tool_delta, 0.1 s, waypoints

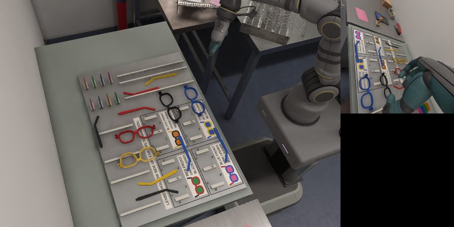R 225 836 772, 0 100 0, -49 0 -87, 25, tips 13 14 91, 13 65 91, 5 36 62. Base. Camera 1088, 7 85 52, 100 -9 0

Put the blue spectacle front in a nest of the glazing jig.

R496526584500500459488t501509498i501491498m500500498 B501500500
